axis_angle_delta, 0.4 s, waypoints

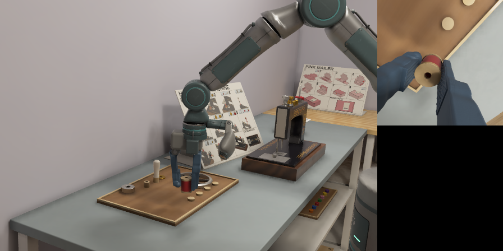R 625 40 79, 0 0 -100, -100 -1 0, 28. Base. Camera 518 1215 521, 10 -97 -23, -99 -12 5

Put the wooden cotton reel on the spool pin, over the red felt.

position: -3.9 -7.2 12.3; rotation: 0.00 0.01 -1.00 11.4; gripper: 2.6
base: 0.0 0.0 0.0
